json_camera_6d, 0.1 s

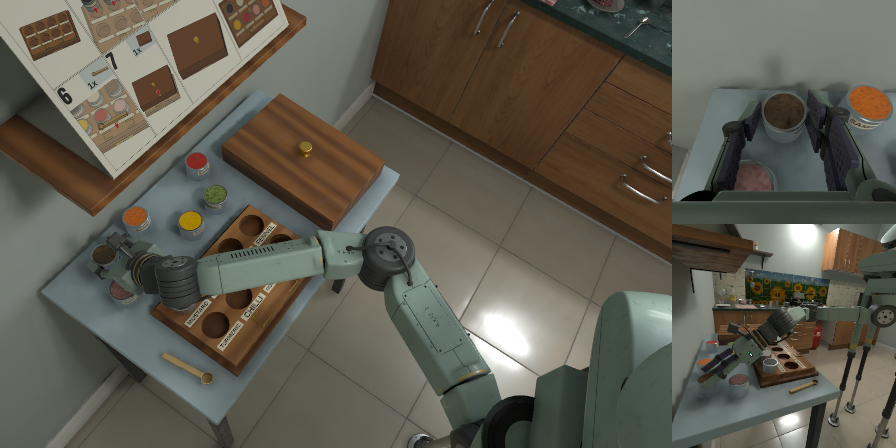R -450 62 1012, -76 -14 63, 52 -71 48, 51. Base. Camera 1775, 13 -49 -86
{"arm": {"position": [-0.450, 0.062, 1.012], "rotation": [-0.379, -0.692, -0.614, 0.521, -0.708, 0.477], "gripper": 0.051}, "base": [0.000, 0.000, 0.000]}

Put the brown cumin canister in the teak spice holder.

{"arm": {"position": [-0.449, 0.059, 1.008], "rotation": [-0.379, -0.692, -0.614, 0.521, -0.708, 0.476], "gripper": 0.042}, "base": [0.000, 0.000, 0.000]}
